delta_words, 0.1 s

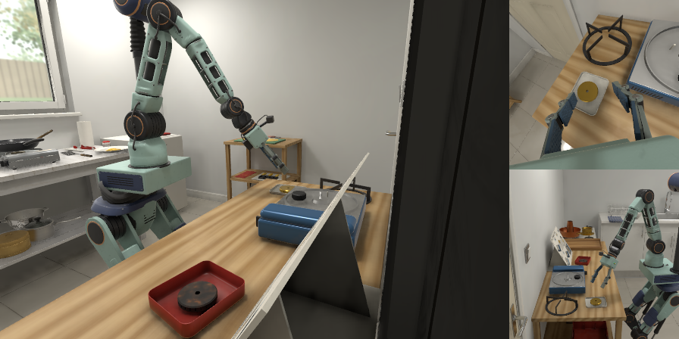R 92 238 1014, 61 78 13, 20 1 -98, 83. Base. Camera 354, 0 24 97, 100 2 0

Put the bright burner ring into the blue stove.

R right 11 down 18 away 26 ccw 4 tipright 1 B500500500
